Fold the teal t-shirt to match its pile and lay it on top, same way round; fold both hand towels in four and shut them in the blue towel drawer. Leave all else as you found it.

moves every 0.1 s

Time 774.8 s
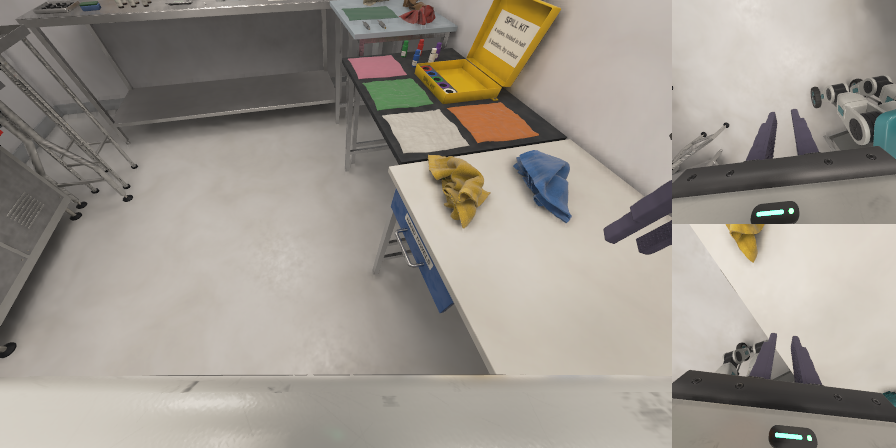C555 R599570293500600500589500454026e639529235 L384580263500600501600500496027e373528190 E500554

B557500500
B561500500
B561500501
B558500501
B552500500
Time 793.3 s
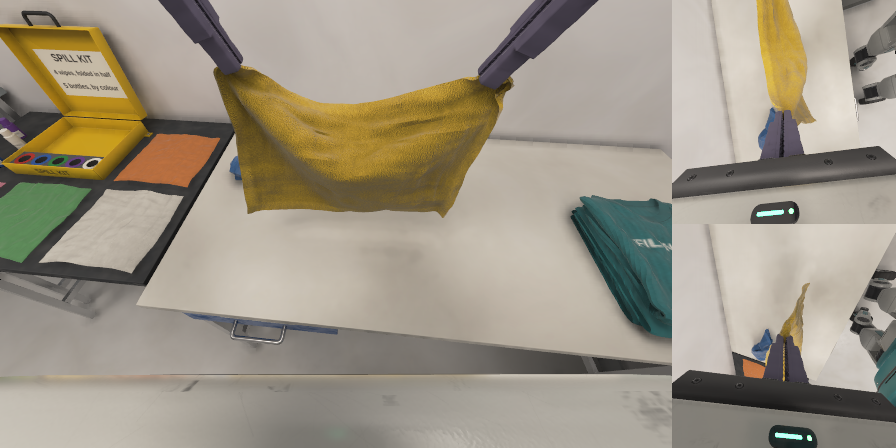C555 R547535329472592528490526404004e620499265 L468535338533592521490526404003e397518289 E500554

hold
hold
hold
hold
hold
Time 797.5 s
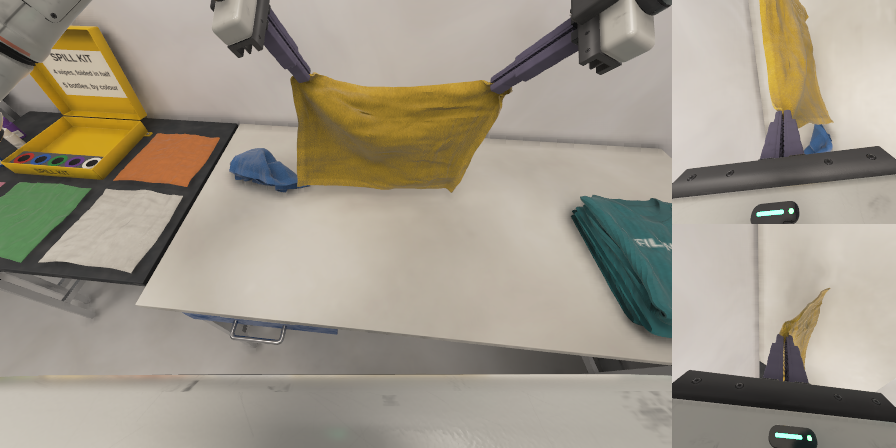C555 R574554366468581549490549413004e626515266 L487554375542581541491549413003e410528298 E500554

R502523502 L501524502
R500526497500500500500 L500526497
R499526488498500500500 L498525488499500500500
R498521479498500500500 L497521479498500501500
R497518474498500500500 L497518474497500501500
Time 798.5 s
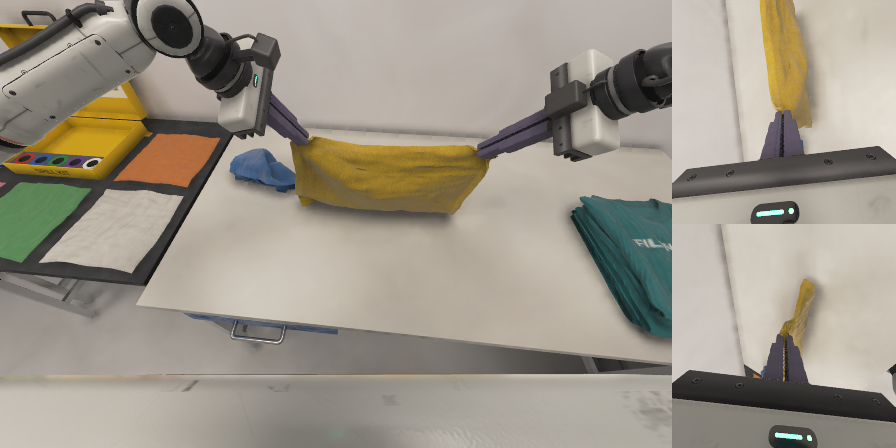C555 R572577346467583545490544411004e634524253 L485576355542583537491544411003e397541291 E500554

R498516475497500500500 L497516475497501501500
R497517476497500500500 L498517476497501501500
R497518476497500500500 L498518476497500500500
R498518477497500500500 L497519477497500500500e490504491
R498520477497500501500 L497520478497500500500
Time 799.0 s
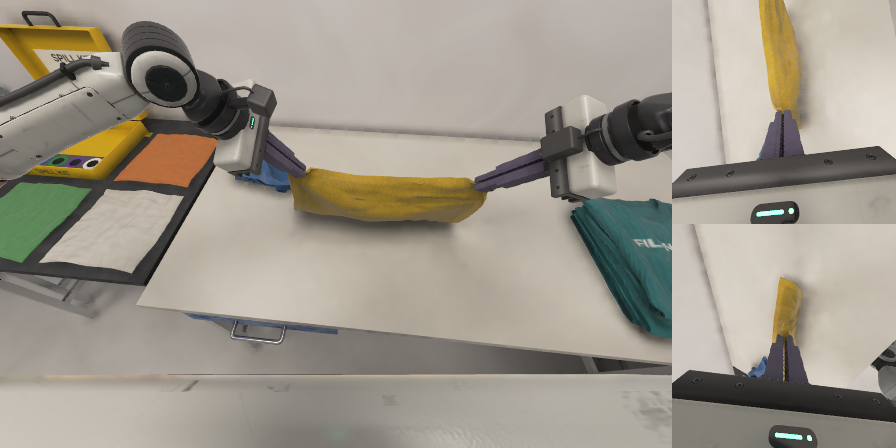C555 R571586333467585541490540409004e637529245 L483586342542585533490540409003e391544286 E500554

R497521478497499501500 L498520478497500500500
R497521478497499500500 L498521478497500501500
R498521478496500500500 L498521479497500501500
R498521479 L498521479497500500500
R498521479497500500500 L498521479497500500500
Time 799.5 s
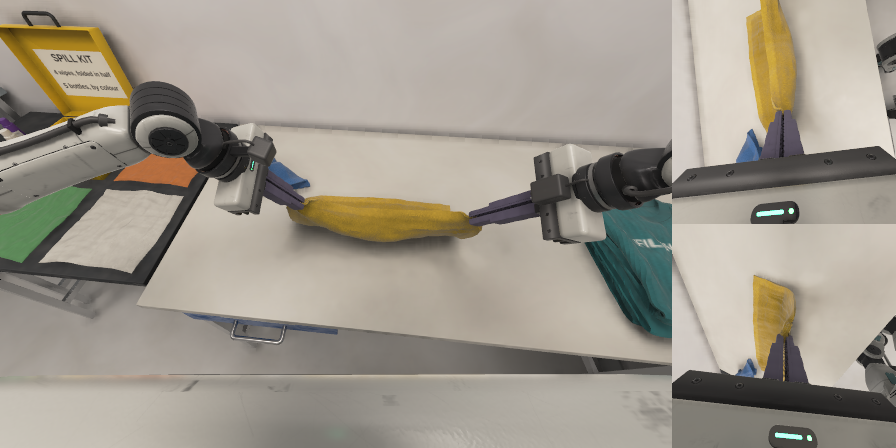C555 R570598321466587537490535407004e638533238 L482598331541587529490535407003e387548281 E500554

R498521479496500500500 L497522479496500501500
R498522479495500501500 L497522479496500501500
R498523480496500501500 L498522479496501500500
R498522480496500500500 L498523479496500500500
R498522479496500500500 L498523480496500501500
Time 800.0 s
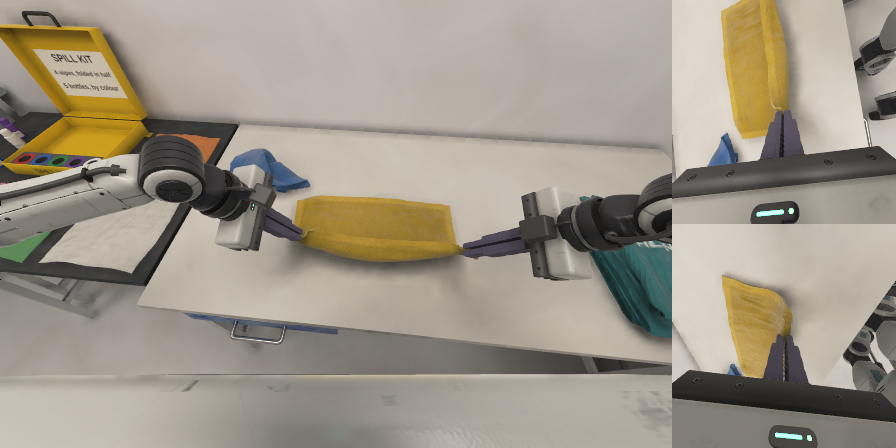C555 R569610310466589530490528405004e639535233 L481610319540589522490529405003e384553277 E500554

R498521481496500500500 L498521482496500501500
R499513489 L499513488
R499504496
L499500500499500500500
R500500500
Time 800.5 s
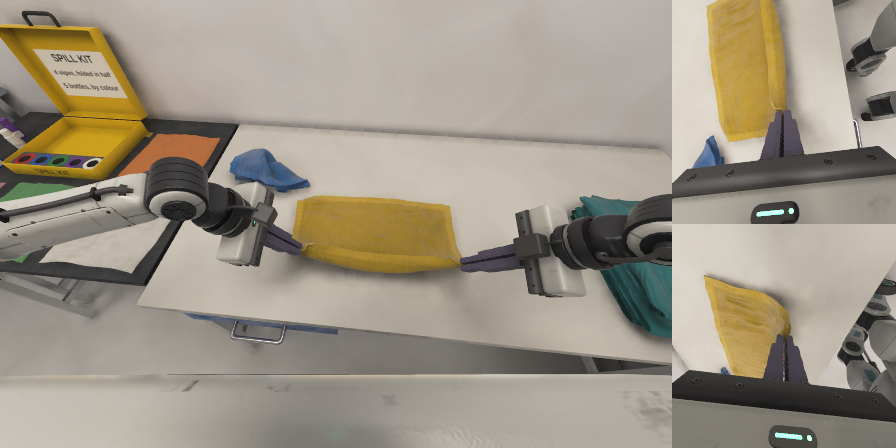C555 R568615305466590528489526404004e639535232 L481614315540590519489526404003e384555275 E500554

hold
hold
hold
R499503492 L496503492
R498506483 L491506483
R498506478 L490507479
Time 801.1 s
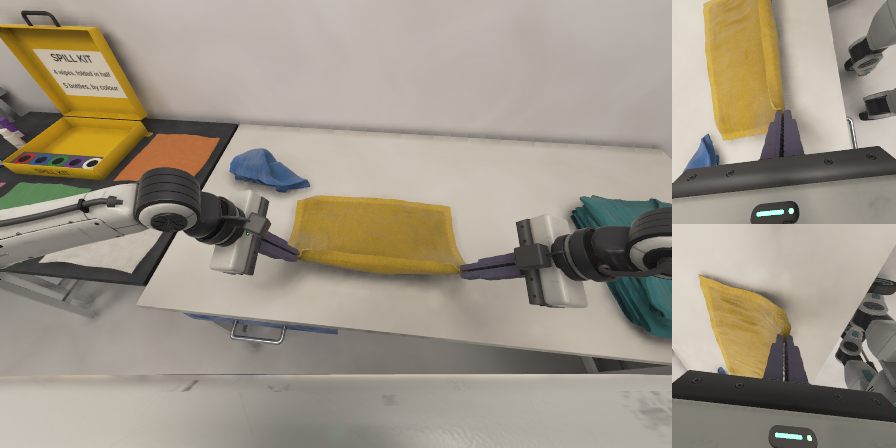C555 R567616301466590528490526404004e639536229 L478616311540590520490526404003e381555272 E500554

R498506478e499505479 L490507479
R498508479 L491507480
R499507479 L492507479e490496486
R500507478 L494507478
R501508479 L497507479
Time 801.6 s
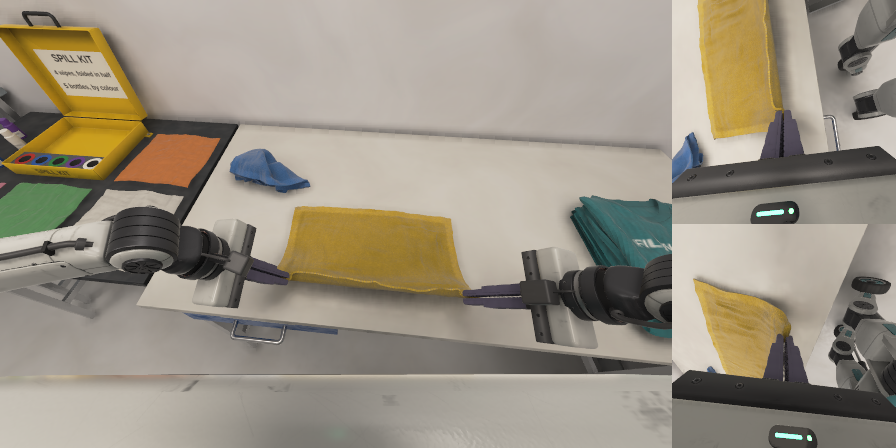C555 R567620289466590528490526404004e639538218 L474620299540590520490526404003e376555264 E500554

R501505487 L498505487
hold
R500500500499499500500
hold
hold
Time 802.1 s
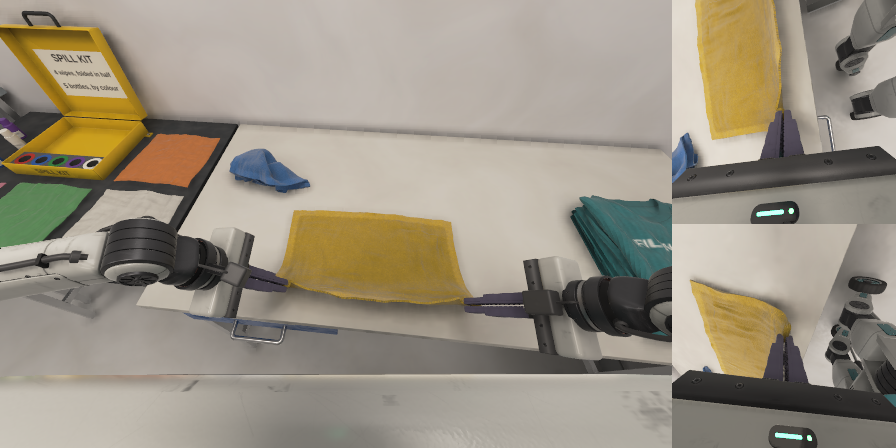C555 R567621287465590527490525404004e638538215 L474621297540590519490526404003e375555262 E500554

hold
hold
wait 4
R500490506498501500500 L500490507497500500500
R500480513495501501500 L500480514495500501500
R500477517493500501500 L500477518494500501500
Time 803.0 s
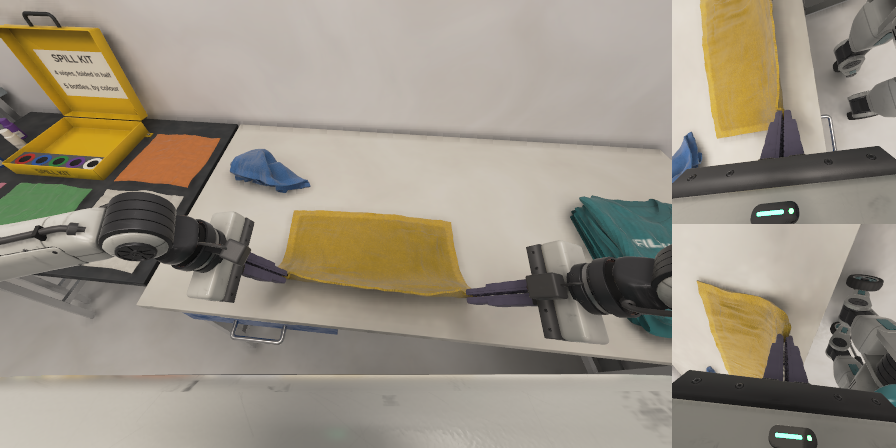C555 R567615291465591523489521403003e639537218 L474615301539591515489521403003e376553265 E500554

R500480519493499501500 L501479519493500501500
R501483520494500500500 L501483520493500501500
R501487522494500500500 L501487522494500501500
R502489524494500501500 L502489524494500501500
R502490525494500501500 L502490526494500501500
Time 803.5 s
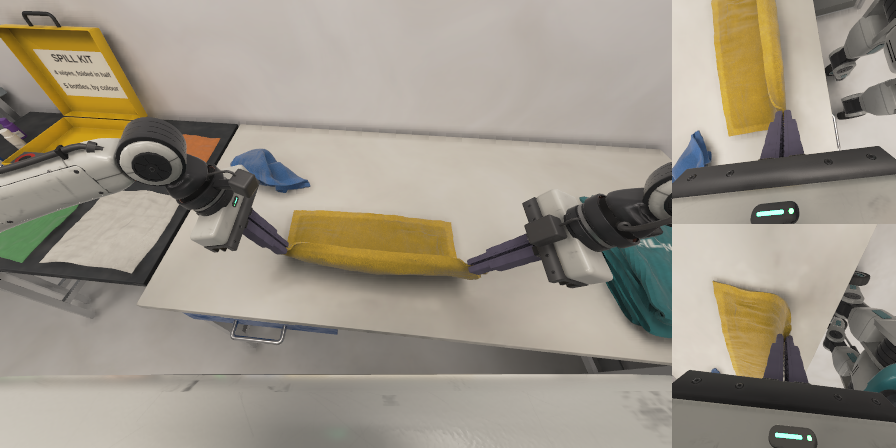C555 R568607303463592512489509401003e639534234 L475607313538592504489508401003e382550275 E500554

R503491526494500501500 L503492526495500501500
R503493527495500500500 L503493527495499500500
R504497527495500500500 L503496527495499500500
R503500527495501500500 L503499527494500501500
R503503527495501500500e489493531 L503503527495500501500e520498518
